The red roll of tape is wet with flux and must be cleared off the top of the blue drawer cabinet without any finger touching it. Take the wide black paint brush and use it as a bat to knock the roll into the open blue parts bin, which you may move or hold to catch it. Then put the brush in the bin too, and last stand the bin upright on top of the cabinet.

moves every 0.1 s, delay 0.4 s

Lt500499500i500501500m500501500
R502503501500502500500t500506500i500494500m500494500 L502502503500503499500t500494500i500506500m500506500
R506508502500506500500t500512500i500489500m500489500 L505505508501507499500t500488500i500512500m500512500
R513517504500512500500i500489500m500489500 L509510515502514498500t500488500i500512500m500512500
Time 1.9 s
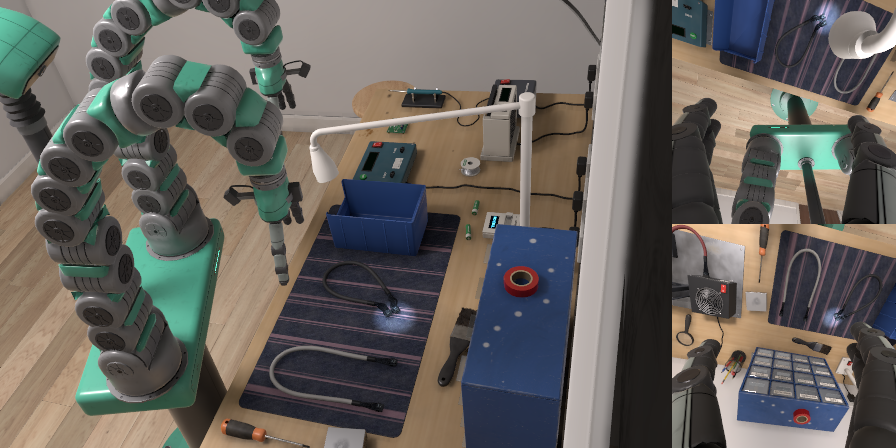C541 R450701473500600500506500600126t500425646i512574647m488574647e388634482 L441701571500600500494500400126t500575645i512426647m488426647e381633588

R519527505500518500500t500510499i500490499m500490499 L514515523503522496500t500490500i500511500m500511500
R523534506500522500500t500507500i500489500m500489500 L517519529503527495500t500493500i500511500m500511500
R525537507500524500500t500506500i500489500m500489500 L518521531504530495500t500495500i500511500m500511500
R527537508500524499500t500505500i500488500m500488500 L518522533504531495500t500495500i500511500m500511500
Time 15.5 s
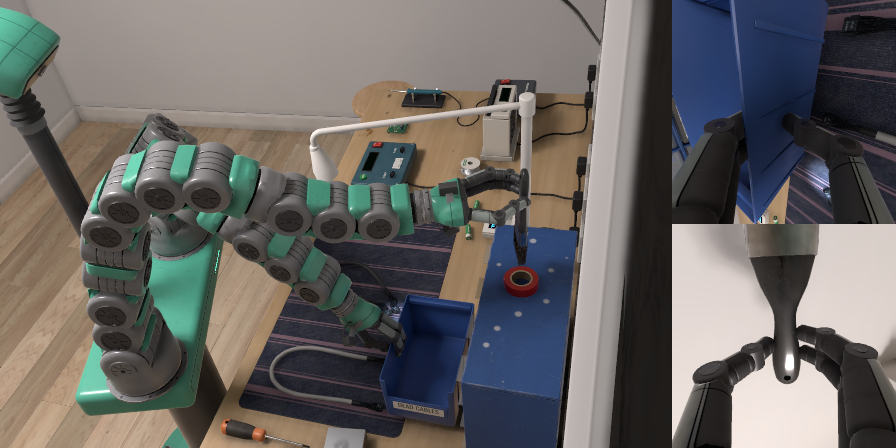C541 R552695480600497499501492600020t500483645i512519646m488522647e427667482 L487799486555581483422558525000t500506643i512491646m488491646e403701515

hold
R500500500
hold
L500501500500500499500t500484491i500516492m500516492
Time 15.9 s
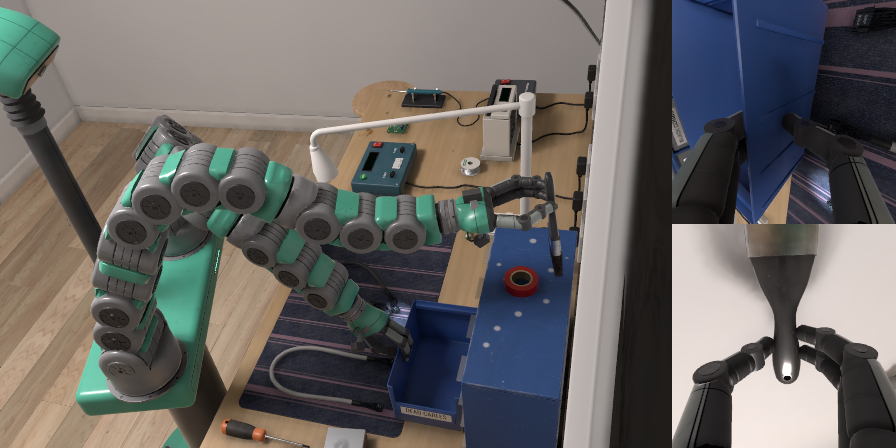C541 R561697477599488494506501600020t500483645i512519646m488522647e436674487 L490802486556581482422558524000t500506643i512491646m488491646e406704515

Rt500530484 Lt500496498i500504498m500504498
Lt500501500i500499500m500499500
Lt500502500i500499500m500499500
Lt500502500i500499500m500499500
L500499500t500503500i500499499m500499499
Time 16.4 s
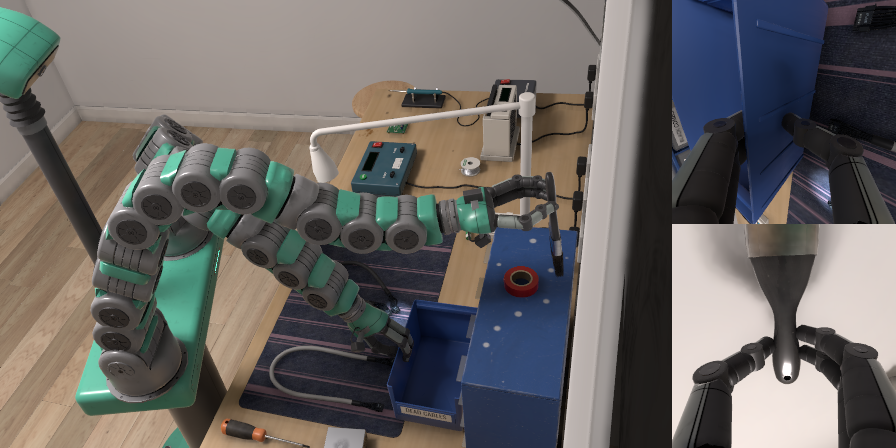C541 R561697477599488494506501600020t500483645i512519646m488522647e437674487 L490802486556581482423559525000t500506643i512491646m488490646e406704515

Lt500509501i500494500m500494500
L500498501t500518502i500486500m500486500
L501495502t500522501i500482500m500481500
L502491505t500516501i500486500m500487500
L503485510
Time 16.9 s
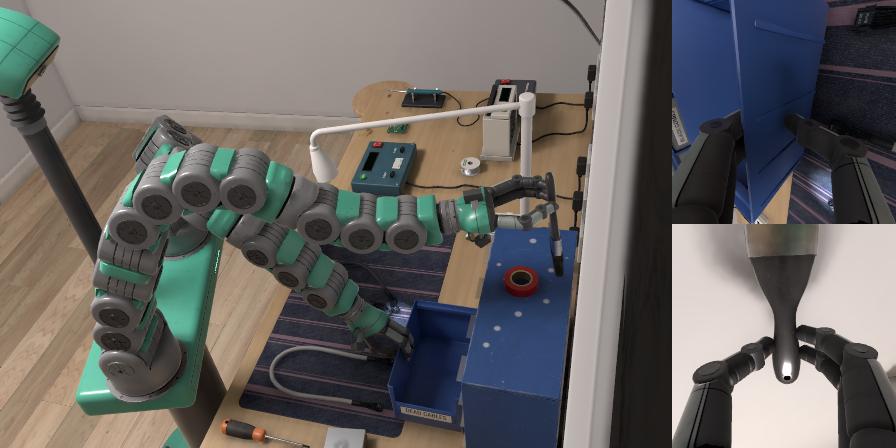C541 R561697477599488494506501600020t500483645i512519646m488521647e437674487 L490802486556581482423559525005t500509643i512487646m488487646e406704514

L504475517
L502469522501500501500
L493471524501500502500
L480478525501500504500
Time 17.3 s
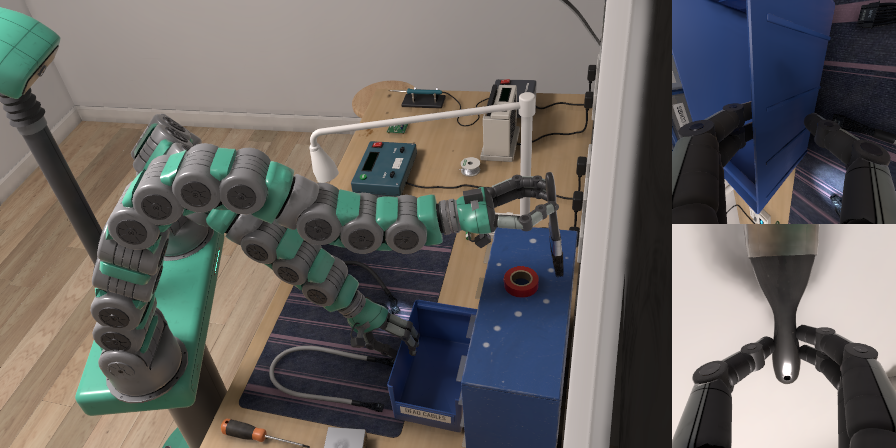C541 R561697477599488494506501600020t500483645i512519646m488521647e437674487 L491799488556581482423559525043t500530645i512471646m488470646e406702515

L464489524502500506500e476478513
L454496524503499507500e469482509
L450498523503499507500e468483510
L449499524503500508500e469484511
